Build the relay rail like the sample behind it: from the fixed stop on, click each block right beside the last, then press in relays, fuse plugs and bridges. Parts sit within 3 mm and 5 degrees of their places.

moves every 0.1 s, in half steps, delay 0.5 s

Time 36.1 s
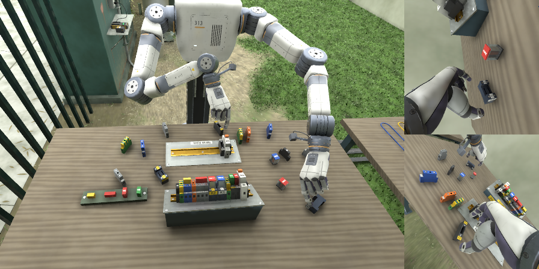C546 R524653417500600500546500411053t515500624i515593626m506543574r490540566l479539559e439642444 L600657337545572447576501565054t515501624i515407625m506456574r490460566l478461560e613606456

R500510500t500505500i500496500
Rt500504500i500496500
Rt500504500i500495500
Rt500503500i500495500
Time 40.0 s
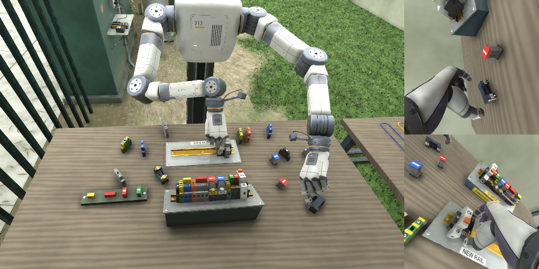C546 R522661389500600500512500401034t514514624i515581625m506545563r490543556l478541551e443638440 L600657337545572447576501565054t515501624i515407625m506456574r490460566l478461560e613606456

R501520498t504543486i506457486
R500526500
R501532498
R501534498
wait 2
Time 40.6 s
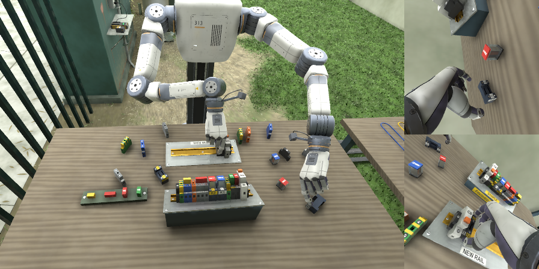C546 R522661389501600499512499401033t514515624i515581625m506545563r490543556l478541551e443638440 L600657337545572447576501565054t515501624i515407625m506456574r490460566l478461560e613606456

R499516497t503533491i504467492
R499506497t501512499i501488499e495494497
R499504497t500499500i500501500
R498502499t500497500i500504500
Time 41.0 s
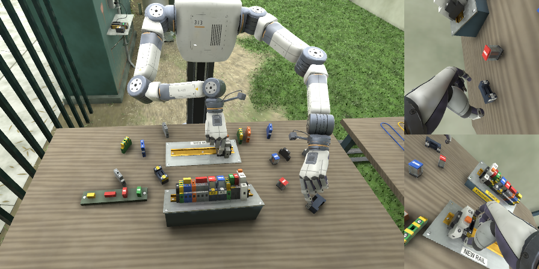C546 R522662389501600498512498401033t514515624i514581625m506545563r490543556l478541551e443639441 L600656338545572447576501565054t515501624i515407625m506456574r490460566l478461560e613607456

R499500502t500496500i500506500
R500494500t501487499i501513500m500499505r500498503l500499504
R500472500t501489500i501509500m500499506r500499503l500499503
R502446501t501494500i501503500m500500506r500498506l501498506
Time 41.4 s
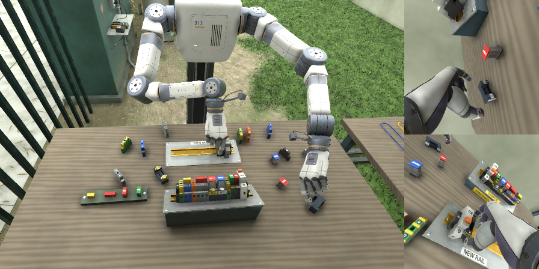C546 R522662389500600499512499401035t514513624i514581625m506545563r490543556l478541551e443638440 L600657337545572447576501565054t515501624i515407625m506456574r490460566l478461560e613607456

R511424509m500500506r500499503l500500503
R527420521500502500500t500502500i500497500m500500505l500500503e526452471
R555446541500504500500m500499504r500500502l500500502e535438467
R578480557500506500500e549436471
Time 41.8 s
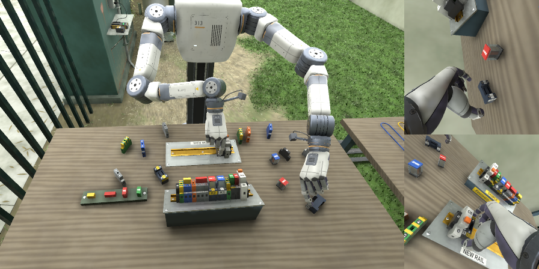C546 R522660389500600500512500401051t514503624i515593625m506544567r490542558l478541553e443637439 L600657337545572447576501565054t515501624i515407625m506456574r490460566l478461560e613606456

R584508563500506500500r500500502e557442478
R577518559500506500500m500500501r500500502l501500501e561458487
R555518544502506501500r500500502l501500501e550484497
R537514528r500500502
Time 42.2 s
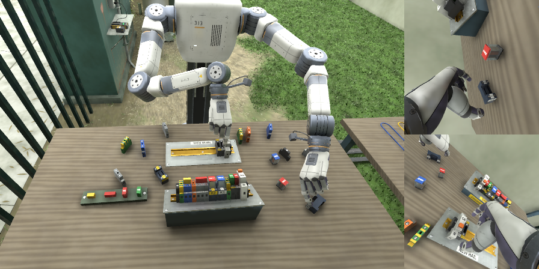C546 R530645395501600499510499400049t515503624i515590625m506544573r490541562l478540557e448627434 L600657337545572447576501565054t515501624i515407625m506456574r490460566l478461560e613607456

R518508513
Rr500499501
hold
hold
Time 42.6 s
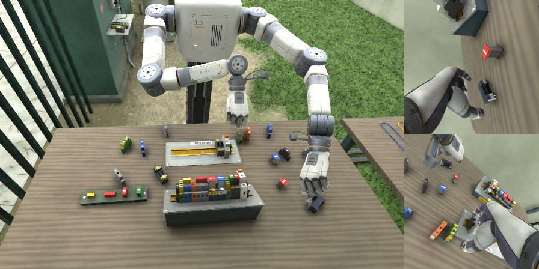C546 R543648405500600499506499400049t515503624i515590625m506543574r490541564l479540559e460619431 L601657337545572447576501565054t515501624i515407625m506456574r490460566l478461560e613606456

hold
R501512498t500506500i500494500
R501524498
R499530497t500506500i500494500
R499532497t500505500i500494500
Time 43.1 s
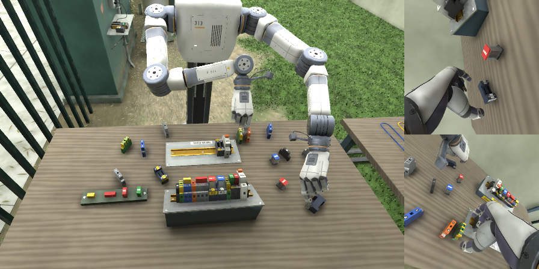C546 R546649407500600500505500400049t515503624i515590625m506543574r490540566l479540559e463620432 L600657337545572447576501565054t515501624i515407625m506456574r490460566l478461560e613607456

R501532498500498500500t500505500i500494500
R500530500t500505500i500494500
R500526500i500495500
R500520500t500504500i500495500
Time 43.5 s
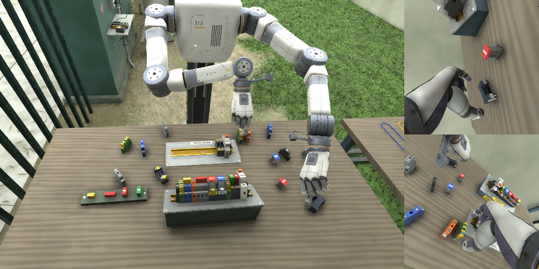C546 R546653406500600500505500400041t515508624i515584625m506543574r490540566l479540559e462622432 L600657337545572447576501565054t515501624i515407625m506456574r490460566l478461560e613607456

R500510500i500496500
Rt500504500i500496500
Rt500504500i500496500
Rt500504500i500496500
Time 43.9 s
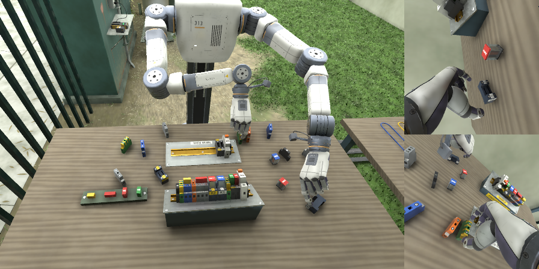C546 R546659406500600500506500400032t515514624i515577625m506543574r490540566l479540559e462625433 L600657337545572447576501565054t515501624i515407625m506456574r490460566l478461560e613607456

Rt500504500i500496500
Rt501500500i500499500
R500496500t501506499i501494499m500500499r500500499
R500470500t501511498i501489498m500500497r500500497l500500497
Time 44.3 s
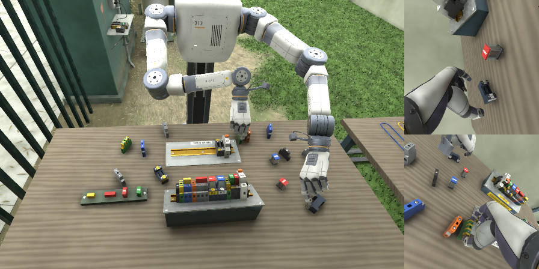C546 R546660406500600500506500400025t515518624i515573625m506543574r490540566l479540559e461625434 L600657337545572447576501565054t515501624i515407625m506456574r490460566l478461560e613607456

R497438498t501514498i502486497e503466488
R484412491m500500497r500500497e491446481
R465404477499498502500t501515498i502486497m500500497r500500497l501501498e470426476
R438418459500496500500m500500497l501501498e440434479
R413438442500496500500m500500497r500500497l501501498e417456488
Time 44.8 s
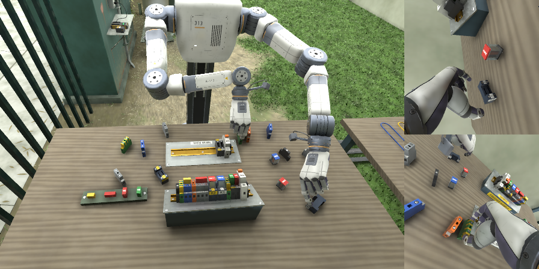C546 R546660406500600500506500400023t515519624i515571625m506543574r490540565l479540559e462625433 L600657337545572447576501565054t515501624i515407625m506456574r490460566l478461560e613607456

R401468435500496500500e408482499
R404492434500494500500m500500497r500501497l500500498e410496507
R429538451e429518514
R457572470t501514497m500500497r500501498l500500498
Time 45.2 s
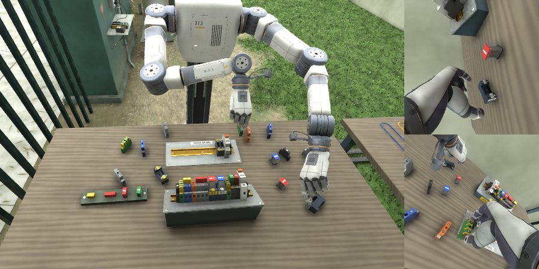C546 R541642403500600499507499400021t515520624i516570625m506544570r490540562l479540555e455612429 L601657337545572447576501565054t515501624i515407625m506456574r490460566l478461560e613606456

R482576487
R495558497m500501498r499501499l500501499
R500530500
hold
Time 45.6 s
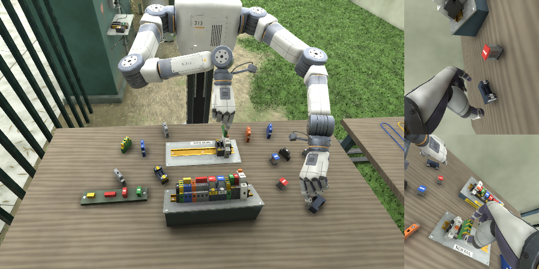C546 R520638389500600499511499401021t515521625i516570625m506544566r490541558l479541553e438611430 L600657337545572447576501565054t515501624i515407625m506456574r490460566l478461560e613606456

Rm500501499r500501499
hold
hold
R502514501501498498500
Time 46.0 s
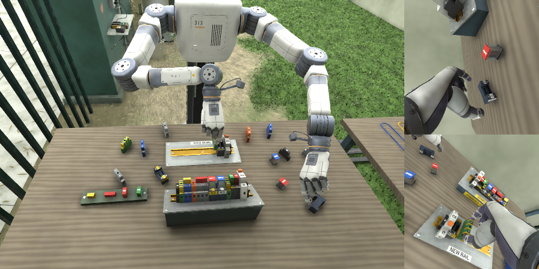C546 R518651388500600500511500401022t515521624i516570625m506544564r490541557l479541552e435617432 L600657337545572447576501565054t515501624i515407625m506456574r490460566l478461560e613606456

R503528502
R503534502501498498500
R503528502
R502526501
R503524499
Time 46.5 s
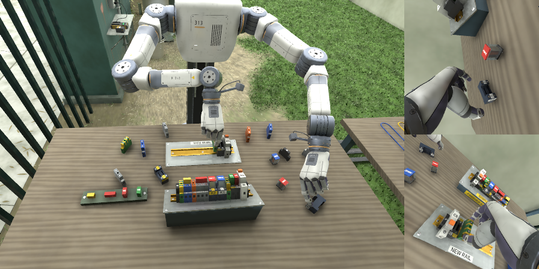C546 R518652388500600500511500401022t515521624i516570625m506545563r490542556l478542551e434617432 L600657337545572447576501565054t515501624i515407625m506456574r490460566l478461560e613606456

R500526500
R500534500e498510503
R500536500
hold
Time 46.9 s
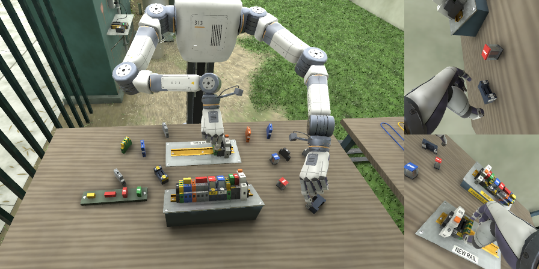C546 R518658388501600500512500401022t515521624i516570625m506545563r490542556l478542551e434621434 L600657337545572447576501565054t515501624i515407625m506456574r490460566l478461560e613606456

hold
hold
R499520502t501512498i501490498 L499524495t500493500i500508500
R499508502t500504500i500497500 L498544496
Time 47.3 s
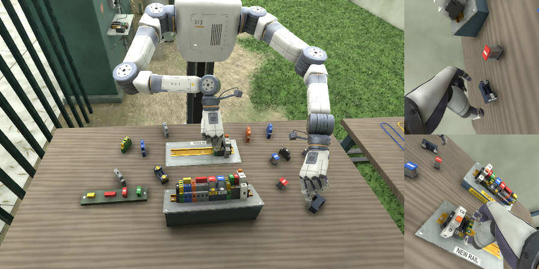C546 R519659388502600499512498401023t514520624i516569625m506545563r490542556l478542551e434621434 L600656338545572447576501565054t515501624i515407625m506456574r490460566l478461560e613606456

R500502500t500498500i500501500 L498554496t500493500i500507500
R500500500t500496500i500503500 L499542497t500494500i500507500
R499498502t500495500i500505500 L500530500t500494500i500507500
Rt501492500i500511500m500499505r500500503l500499501 L500518500t500495500
